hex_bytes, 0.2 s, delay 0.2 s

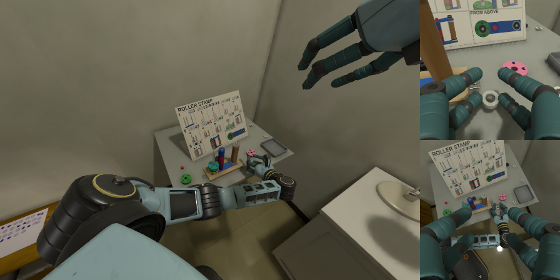R 199 74 263, -11 75 65, 99 0 16, 42, tips 19 -29 131, 19 29 131, -19 29 131, -19 -28 131. L 214 550 467, -28 34 90, 96 0 29, 17, tips 19 17 131, 19 -17 131, -19 -17 132, -19 18 132. Base. Head 40 41. Camera 607, 0 66 75, 100 0 0

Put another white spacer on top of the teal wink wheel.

8027FA800800800800A038008008008008008008008008008008008007CB7376BD65F7FB896D788008008008008008008008127ED800800800800800800800800
